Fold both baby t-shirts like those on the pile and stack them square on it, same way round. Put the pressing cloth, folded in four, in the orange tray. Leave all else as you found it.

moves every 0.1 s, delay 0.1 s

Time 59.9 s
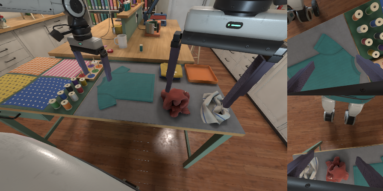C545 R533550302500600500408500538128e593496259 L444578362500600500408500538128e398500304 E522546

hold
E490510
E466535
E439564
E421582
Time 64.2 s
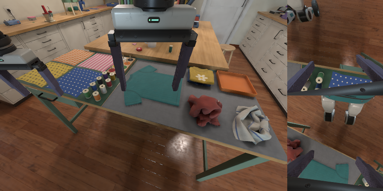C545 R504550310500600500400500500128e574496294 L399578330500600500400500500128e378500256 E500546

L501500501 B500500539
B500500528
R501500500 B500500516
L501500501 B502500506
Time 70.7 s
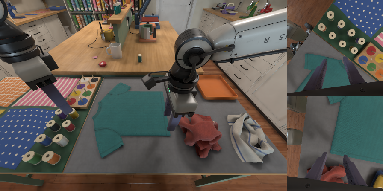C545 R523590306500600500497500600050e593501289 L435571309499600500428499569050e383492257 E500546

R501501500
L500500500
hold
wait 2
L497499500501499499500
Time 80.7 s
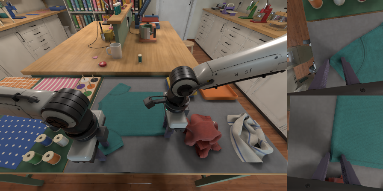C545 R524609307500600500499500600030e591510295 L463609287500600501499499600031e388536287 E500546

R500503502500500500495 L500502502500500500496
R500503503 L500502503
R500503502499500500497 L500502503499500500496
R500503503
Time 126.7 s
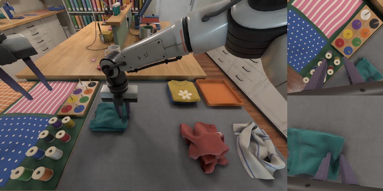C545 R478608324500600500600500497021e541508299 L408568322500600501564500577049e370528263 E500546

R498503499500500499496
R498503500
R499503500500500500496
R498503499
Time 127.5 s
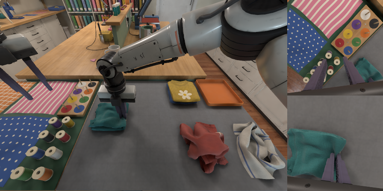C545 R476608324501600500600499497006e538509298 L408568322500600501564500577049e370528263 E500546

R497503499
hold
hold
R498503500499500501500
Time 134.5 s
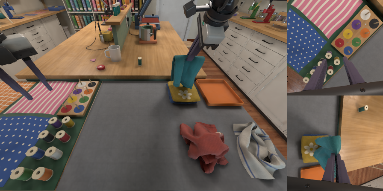C545 R551556366499589546506454589005e604501282 L408568322500600501564500577049e370528262 E500546

R510500506501495498500
R508500505501496499500
hold
R501500501
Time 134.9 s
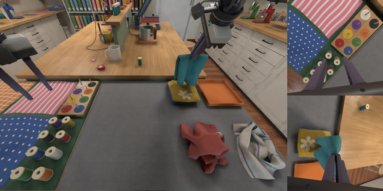C545 R555556369499588547499453588005e606502281 L408568322500600501564500577049e370528262 E500546

hold
hold
hold
hold
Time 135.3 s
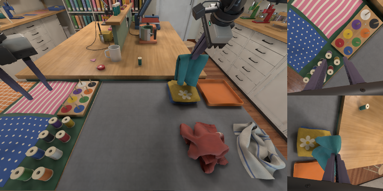C545 R555556369499588547500453588005e606502281 L408568322500600501564500577049e370527262 E500546

hold
hold
hold
R500497510503499499500
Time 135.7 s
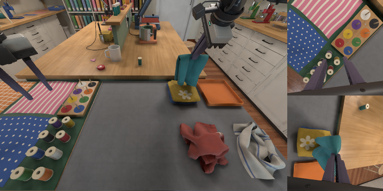C545 R555556369499588547500453588005e606502281 L408568322500600501564500577049e370527262 E500546

R500494521506499499500
R500492531509500500500
R500492538511500500500e490501509
R500493541512500500500e489502510
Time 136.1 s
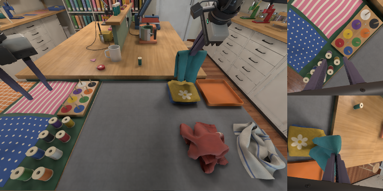C545 R555553379499583555499445583005e602503284 L408568322500600501564500577049e370527263 E500546

R500494541512500500500e489504511
R500496541511500500500
R500497541511500500500
R500499541511500500500
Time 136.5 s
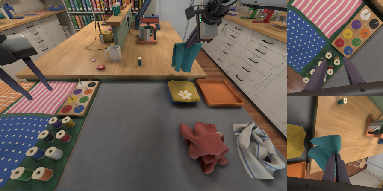C545 R555551397499574568499432574005e597506290 L408568322500600501564500577049e370528262 E500546

R499501540510500500500
R499503540510500500500
R499504539510500500500
R500504533509500500500
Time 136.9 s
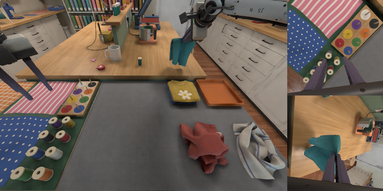C545 R555552415499563577499423563005e589512297 L408568322500600501564500577049e370528262 E500546

R500504525507500500500
R500502514
hold
hold
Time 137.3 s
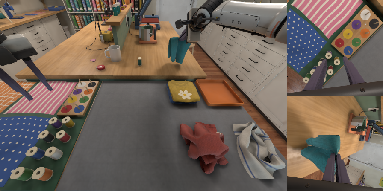C545 R555554424499558582499418558005e585516299 L408568322500600501564500577049e370528262 E500546

hold
hold
R500504500
R500509499
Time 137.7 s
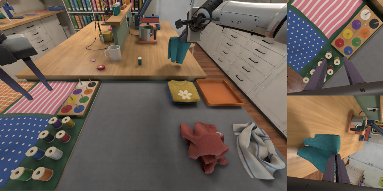C545 R555554424499557582499418557005e585516299 L408568322500600501564500577049e370528262 E500546

R501513498
R501515497
R501516494
R500517492
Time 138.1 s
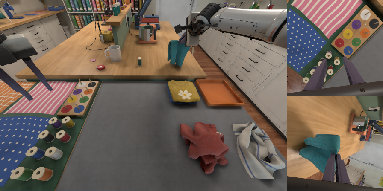C545 R555560422499558582499418558005e588517299 L408568322500600501564500577049e370528262 E500546

R501514489
R501511486e511495494
R500508483
R499508480
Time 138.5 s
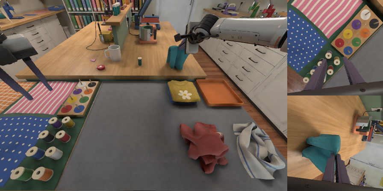C545 R555566417499557582499418557005e593516296 L408568322500600501564500577049e370528262 E500546

R500508479
R501509479
R501510480
R500511482
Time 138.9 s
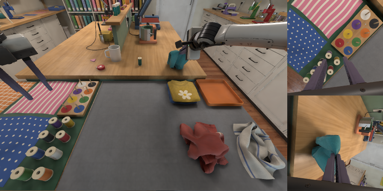C545 R555569408499557582499418557005e599515292 L408568322500600501564500577049e370528262 E500546

R500513483
R500514484
R500514484
R500514483
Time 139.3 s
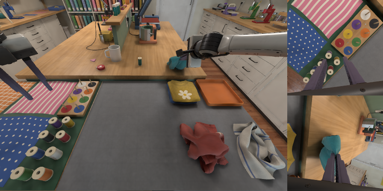C545 R555575400499557582499418557005e604517290 L408568322500600501564500577049e370527262 E500546

R500514483e508503495
R501514482499500500500e507501495
R500513482498500500500
R500513482
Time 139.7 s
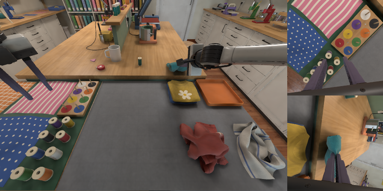C545 R555581393499558581499419558005e608519288 L408568322500600501564500577049e370528262 E500546

R500512482498501500500
R500510481498500500500
R500508480497500500500
R501507480497500500500
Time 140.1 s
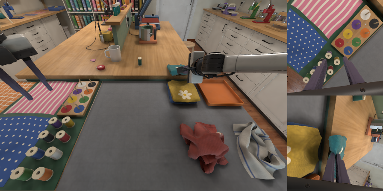C545 R555586384499561580499420561005e611520285 L408568322500600501564500577049e370528262 E500546

R501506480497500500500
R500506479496500500500
R500504481496500500500e504494494
R500503484497500500500
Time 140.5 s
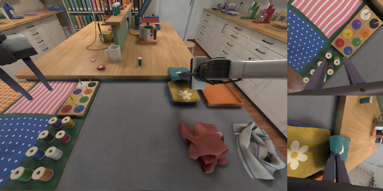C545 R556589375499565576499424565005e614519282 L408568322500600501564500577049e370528262 E500546

R500502488498500500500
R500502491
R500501495499500500500
hold
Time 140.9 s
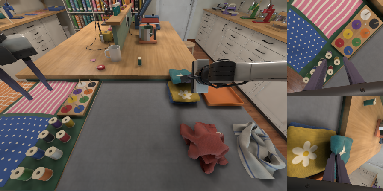C545 R556590370499566575499425566005e615519281 L408568322500600501564500577049e370527262 E500546

hold
hold
hold
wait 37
R500500495
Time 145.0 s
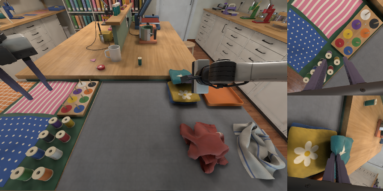C545 R556590370499567574499426567005e615519281 L408568322500600501564500577049e370527262 E500546

R500500489499500500500
R501500485498500500500
R501501483497500499500
R500501482497500499500
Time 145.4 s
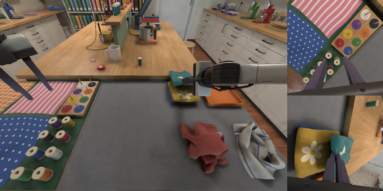C545 R556590364499569573499427569005e617519278 L408568322500600501564500577049e370528263 E500546

R500502482497500500500
R501503482497501500500
R501504482497500500500
R500505483497500500500e503497495
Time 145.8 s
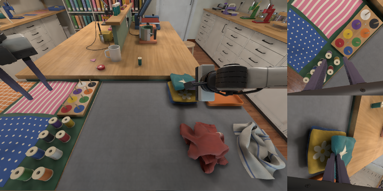C545 R556591356499572570499430572005e619519276 L408568322500600501564500577049e370527262 E500546

R500506483497500500500
R500506485497500500500
R501506488
R501504494
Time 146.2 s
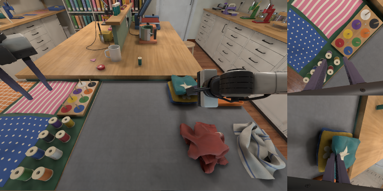C545 R556593350499574567499433574005e621519274 L408567322500600501564500577049e370527263 E500546

R500502498499500500500
hold
hold
hold
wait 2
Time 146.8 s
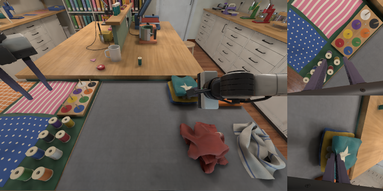C545 R556594349499574567499433574005e621519274 L408567322500600501564500577049e370527263 E500546

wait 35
R500500499
R500501497
R499502496
R499502497
R500501498
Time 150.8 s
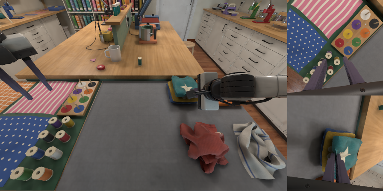C545 R556594348499574567499433574005e621519274 L408567322500600501564500577049e370527263 E500546

hold
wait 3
R500499501500500500510
R500498502501500500514
R499498503
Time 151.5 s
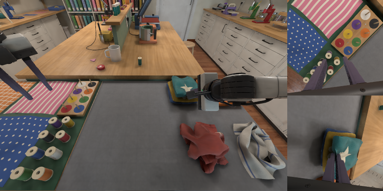C545 R556594348499574567499433574005e621519274 L408567322500600501564500577049e370527263 E500546

R500498503500500500523
R500498503
R500497502
R500498501
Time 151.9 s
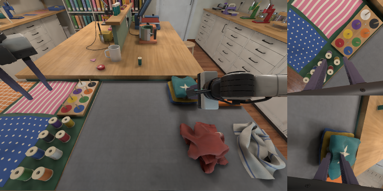C545 R556593349499574567499433574028e621519274 L408567322500600501564500577049e370527263 E500546

hold
hold
hold
R500499494498499500500
R500498488495499500500
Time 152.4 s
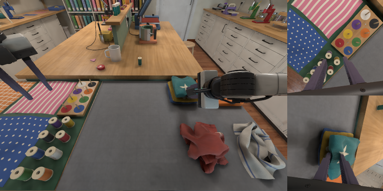C545 R556593349499574567499433574028e621519273 L408567322500600501564500577049e370527263 E500546

R500495483492500500500
R500493480490500499500
R500490481490500499500e499486495
R500488484490500500503
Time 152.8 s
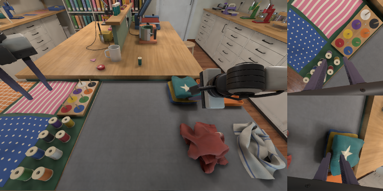C545 R556590341499582557498443582028e622514271 L408568322500600501564500577049e370527263 E500546

R501486486489500500500
R501484487489500500505
R500483488489500500500
R500483488490500500510
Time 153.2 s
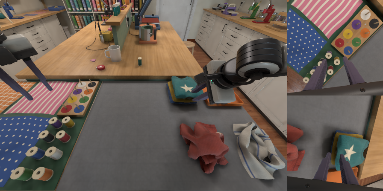C545 R556584335499590544499456590032e621510269 L408568322500600501564500577049e370528262 E500546

R501483488490500499500
R502482488489500499505
R502481488489500500500
R503481488490500500505
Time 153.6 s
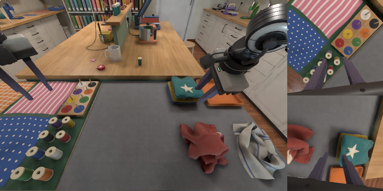C545 R557576330500596529498471596043e619507269 L408568322500600501564500577049e370528262 E500546

R503480489490500500500e494489500
R503480490490501500500
R502484491491500499500
R502489494494500499500
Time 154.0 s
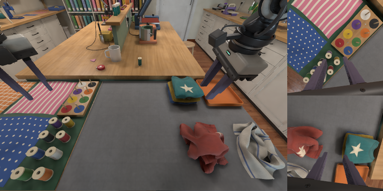C545 R558567325500599514499486599048e617503269 L408568322500600501564500577049e370528262 E500546

R501494497497500500500
R501498499499500500503
hold
hold
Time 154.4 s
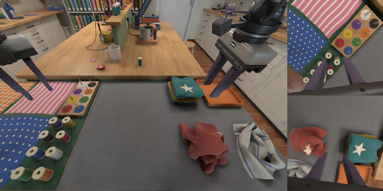C545 R559565324500599510498490599048e616502270 L408568322500600501564500577049e370528262 E500546

hold
hold
hold
hold
R501500499500498500500
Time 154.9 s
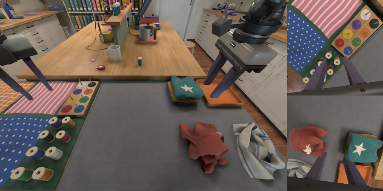C545 R559565324500599510498490599051e617502270 L408568322500600501564500577049e370528262 E500546

R502501499500495500500
R503501499499492500500
R504502498499491500497
R505503497499489499500
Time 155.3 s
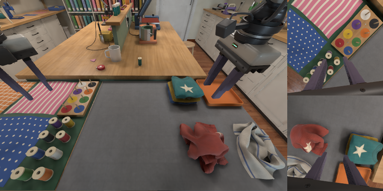C545 R560566323499600509488491599051e618504269 L408568322500600501564500577049e370528262 E500546

R506503497499487499500
R506504497499486499500
R507506496499486499500
R507506496499485499500
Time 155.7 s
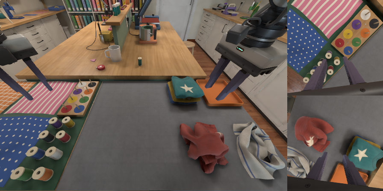C545 R563568322499600508467493594048e620507268 L408568322500600501564500577049e370528262 E500546

R506506496499485499500
R506507496498486500500e504504496
R506508496498486500497
R506509497499486499500
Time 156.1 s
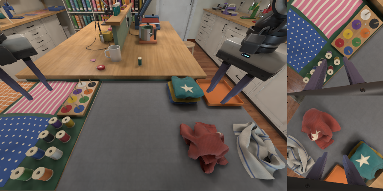C545 R565570320498600505447495585048e622509266 L408568322500600501564500577049e370527262 E500546

R506509496499486499500
R506509496499486499500
R507509496499485499500
R507510496499485499500
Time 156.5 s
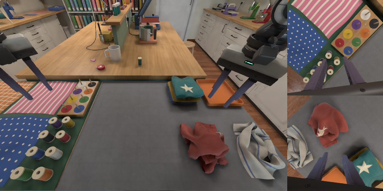C545 R568575318499600503430497571045e624512265 L408568322500600501564500577049e370527263 E500546

R506510496499486499500
R506511495499486499500
R506511495499486499500
R506511496498486500497e503502496
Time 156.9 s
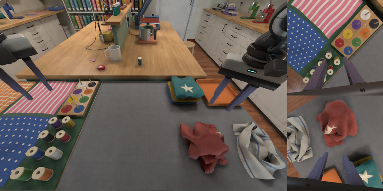C545 R571579316499600502416499554045e626515264 L408568322500600501564500577049e370527263 E500546

R506511496498486500500e503503496
R507511496499486499500
R507513496500486499500
R506514496500485500500
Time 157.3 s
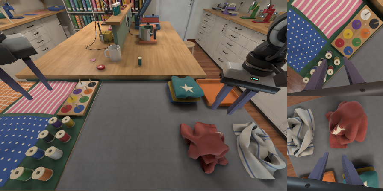C545 R574584315500600500406500534042e628517262 L408567322500600501564500577049e370527263 E500546

R505515495500485500500
R505516495500486500500
R505517495500487500500
R505516496500488500500
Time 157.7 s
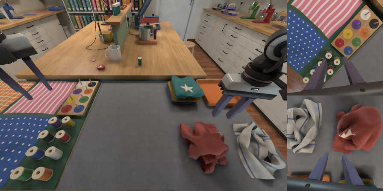C545 R576591313500600500401500513042e630522260 L408567322500600501564500577049e370527263 E500546

R504514497500490500500
R503511498500492500500
R503508498500494500500
hold
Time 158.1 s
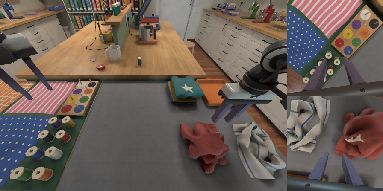C545 R578597311500600500400500500042e631524259 L408567322500600501564500577049e370527263 E500546

hold
R500500500
hold
R500501499
R498504498
R496509496
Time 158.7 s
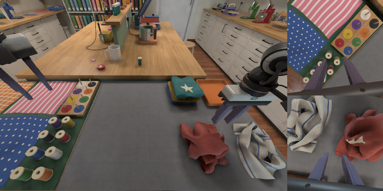C545 R577597311500600500400500500042e631524258 L408567322500600501564500577049e370527263 E500546

R495512496501499500500
R496513497
R497513497500500500500e499499502
R498514498
